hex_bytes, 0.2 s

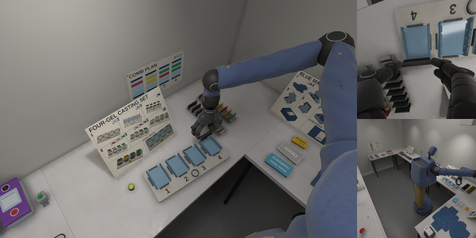R 195 902 671, 8 100 2, -91 8 -41, 75, tips 0 -46 176, 15 45 178, -15 57 178. Base. Camera 1001, 4 77 64, 100 -5 0

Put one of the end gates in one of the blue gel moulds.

7FD8048298008008009B1800800800800800800800800800800801803
